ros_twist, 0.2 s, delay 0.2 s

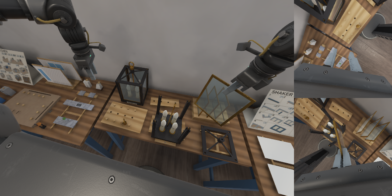R 470 -212 459, 15 17 -97, 76 -65 0, 4. L 491 401 394, 0 0 -100, -94 -34 0, 38. Base. Head 14 52. Camera 123 18 772, 60 15 -79, 25 -97 0

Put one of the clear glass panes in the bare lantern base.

right_twist: {linear: {x: -0.124, y: 0.234, z: -0.007}, angular: {x: 0.02, y: -0.01, z: 1.05}}
right_gripper: {position: 0.000}
left_twist: {linear: {x: 0.000, y: 0.000, z: 0.000}, angular: {x: 0.00, y: 0.00, z: 0.00}}
left_gripper: {position: 0.038}
cmd_vel: {linear: {x: 0.000, y: 0.000}, angular: {z: 0.00}}
head: {pan: 0.00, tilt: 0.00}
